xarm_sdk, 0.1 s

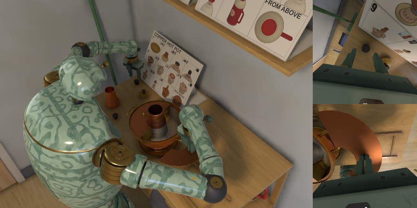R 409 -208 191, 1 0 -100, 17 -99 0, 5. L 547 469 65, 0 0 -100, 34 -94 0, 50. Base. Camera -120 -834 1309, 36 60 -72, 81 -58 -7
right.set_servo_cartesian([409.4, -207.5, 191.4, 179.8, -0.4, 9.7])
right.set_gripper_position(36)
left.set_servo_cartesian([546.8, 469.3, 64.7, 179.8, -0.1, 20.1])
left.set_gripper_position(388)
base.move(0.0, 0.0, 0.0)

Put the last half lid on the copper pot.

right.set_servo_cartesian([419.0, -158.9, 200.5, 180.0, -0.7, 12.9])
right.set_gripper_position(0)
left.set_servo_cartesian([546.8, 469.5, 64.5, 179.8, -0.1, 20.1])
base.move(0.1, -0.1, 0.0)
